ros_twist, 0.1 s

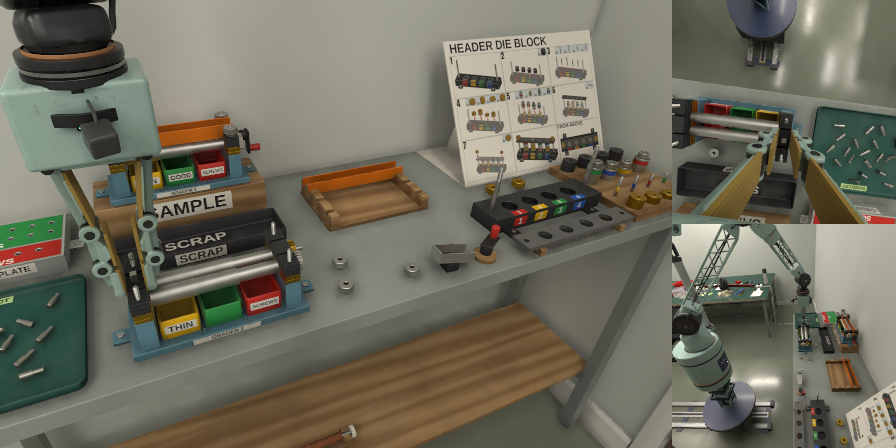R 729 255 105, 0 0 -100, 0 100 0, 21. Base. Camera 235 219 472, 75 -36 -56, -42 -91 3

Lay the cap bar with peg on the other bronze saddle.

twist: {linear: {x: 0.000, y: 0.000, z: 0.000}, angular: {x: 0.00, y: 0.00, z: 0.00}}
gripper: {position: 0.036}
cmd_vel: {linear: {x: 0.000, y: 0.000}, angular: {z: 0.00}}
